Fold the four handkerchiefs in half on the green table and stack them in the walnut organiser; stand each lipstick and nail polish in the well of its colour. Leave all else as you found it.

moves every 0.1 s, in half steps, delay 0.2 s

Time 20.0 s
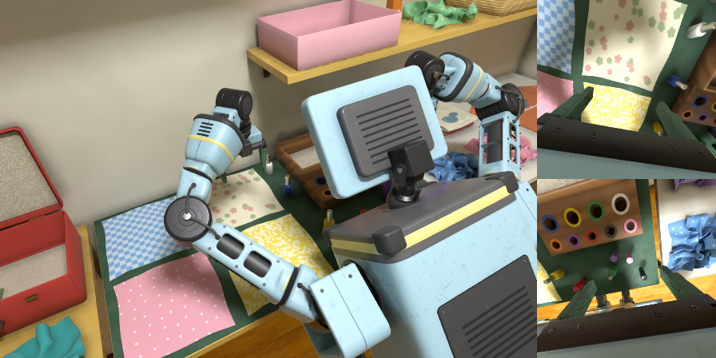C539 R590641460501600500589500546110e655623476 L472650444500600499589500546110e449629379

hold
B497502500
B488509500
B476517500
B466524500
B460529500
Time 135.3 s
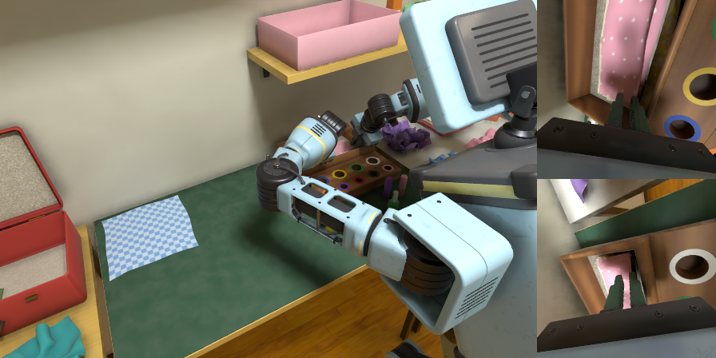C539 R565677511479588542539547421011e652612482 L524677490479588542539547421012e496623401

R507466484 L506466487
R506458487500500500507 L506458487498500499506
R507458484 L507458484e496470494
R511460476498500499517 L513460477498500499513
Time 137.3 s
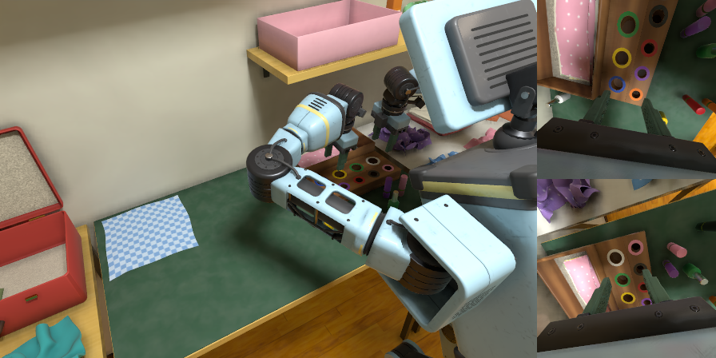C539 R579657482494599513544514411055e659599481 L538657461494599512544514411052e493611396

hold
L499500502500500500497
R496502505504500502500 L497502507502500501500
R491504511507500503491 L496504514507500503493
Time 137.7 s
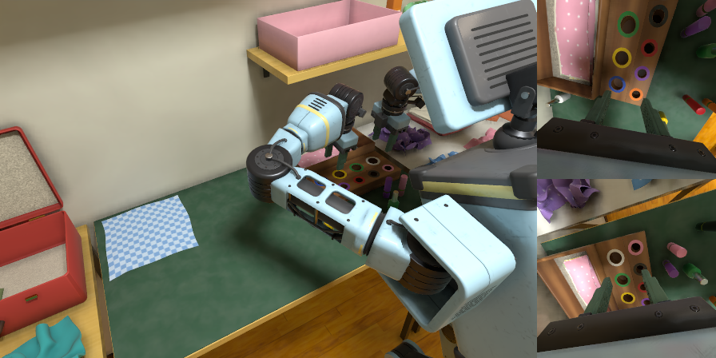C539 R579657482494599513544514411052e659599481 L538657462494599512544514411049e493611396

R481506522511500505500 L490506526513500506500
R473508534516500509489 L484510539516500507489
R465514543517500510500 L479514552518500508500
R461518552517502510489 L475518559517500510489
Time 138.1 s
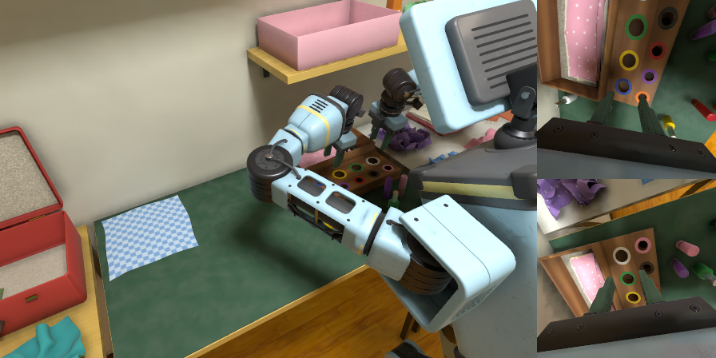C539 R576658487490597521543523413032e658600481 L536658467490597520543523413031e493612396

R463520558515502507500 L472520562514500508500
R466522559507500503491 L471522564509500504492e515510520
R467522562 L469524563503500499500e520508524
R466524564496500498495 L469524563496500498494
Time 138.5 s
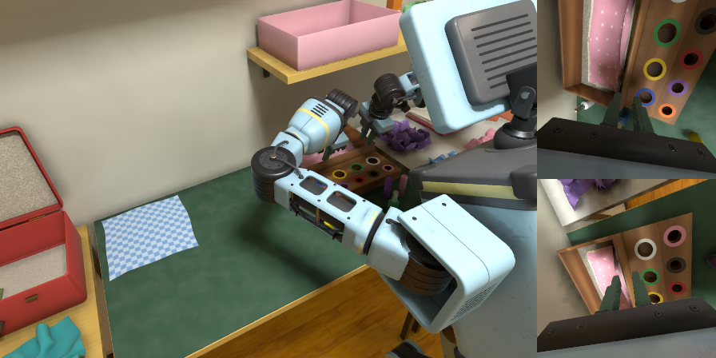C539 R568662499486594530541533415012e652604481 L530662480485594530542533416012e496615400

R471528559493500497500 L472526557493500497500
R477532546491500496500 L477530546491500496500
R485536533489500495500 L485538533490500493500
R491540520487500494500 L491542520488500492500
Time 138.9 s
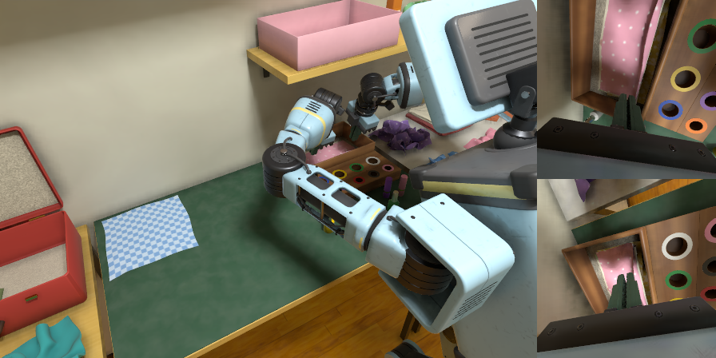C539 R562667510488596526542529414003e645608480 L524667491487596526543529414002e500617405

R495544511485500493500 L495542511485500493500
R497540503485500493500 L498538505485500493500
R502528492485500493500 L504528495485500493500
R507516484485500493500 L507518484485500493500
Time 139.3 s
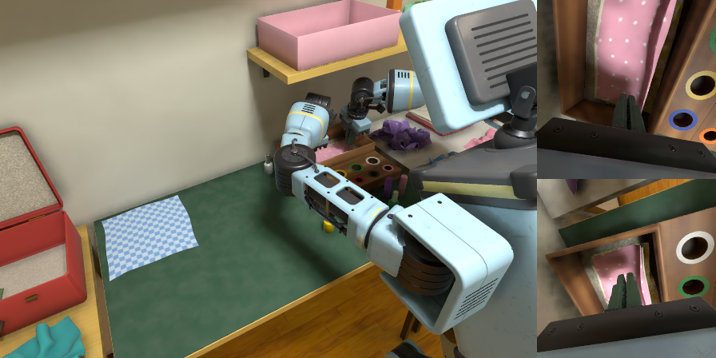C539 R560677514493599515543516411003e635617477 L522677495493599515544516412002e508623412

R512510479487500494500 L511510476487500494500
R513512475489500495500 L512510475487500494500
R512512479491500496500 L512512479492500494500
R508512482493500497500 L510514483493500497500
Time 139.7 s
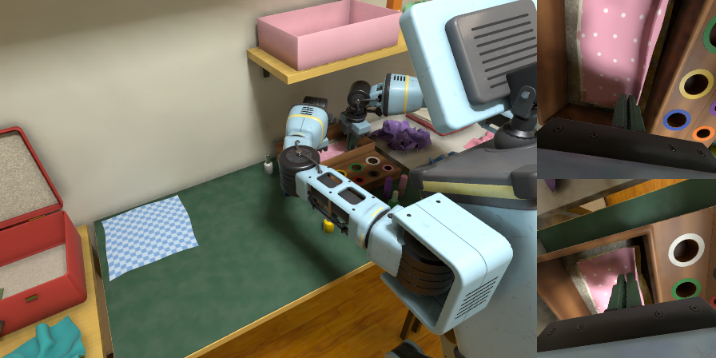C539 R562680510497600505544506410003e634619477 L524680491497600505544505411002e509624413

R506512487495500498500 L507512485495500498500
R505512489496500498500 L505512489496500498500
R503512493496500498500 L502512492496500498500
R502510495 L502510496
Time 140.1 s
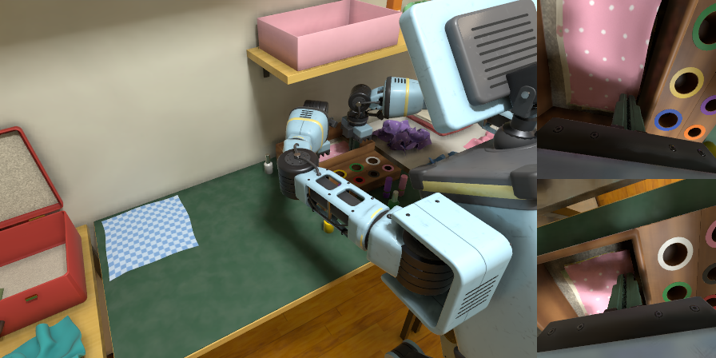C539 R564683507499600501544501410003e635620477 L526683488500600501544501410002e509626412

R501508498 L503506499
L501504498
R500502500
hold
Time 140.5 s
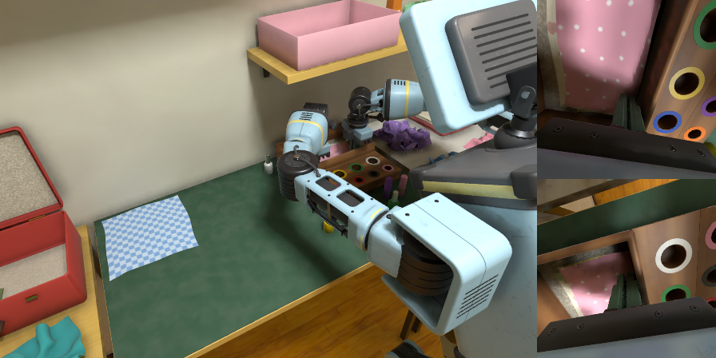C539 R564684506500600500544500410003e635621477 L526684487500600500544500410002e509627412

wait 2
R502498501 L500498500
R502494501 L500494500e498490499
R504488502503498499500 L498488499502500501500
R505480504 L496480500
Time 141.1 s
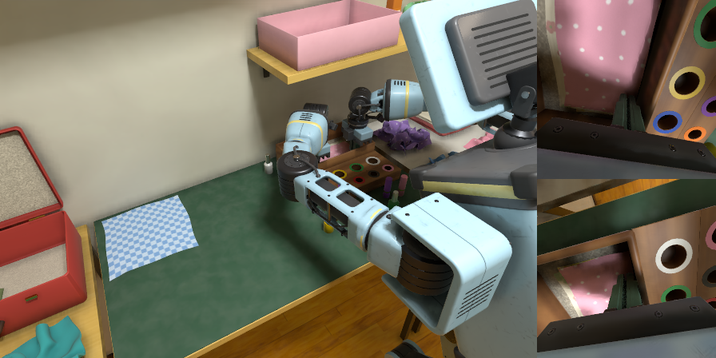C539 R564684506500600500544500410003e636621477 L526684487500600500544500410002e508626412

R505472504504500502500 L497472501505500502500
R505468504507500503500 L497468501507500503500
R503462503513500506500e523468508 L497462501511500505500
R502458501516500507500e529464509 L497458501516500507500
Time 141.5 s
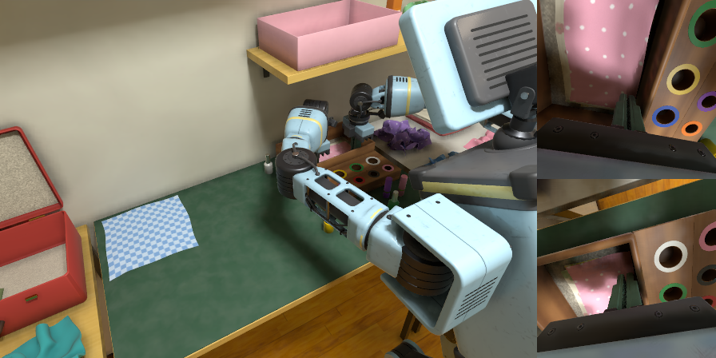C539 R565679507499600502544503410003e638618478 L526680487499600503544503410002e506624411

R503456499520500509500e538460509 L501456498522500510500
R502456495523500513508 L503456493523500513509
R507458485521500512500 L507458485522500510500
R513462477518500508512 L511462476520500509517
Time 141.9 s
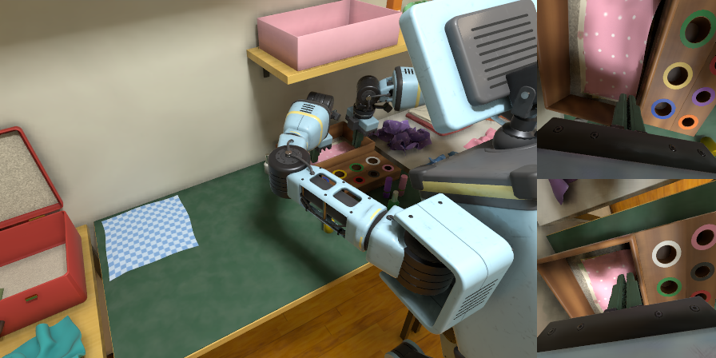C539 R566671507493598516544517412004e645610480 L526671487492598516544518412002e501619406

R518468466516500507500 L516468465516500507500e473478468
R520472456513500506511 L522472457511500505511
R524476452 L524476452
R525480450496500498510 L526480448496500498510
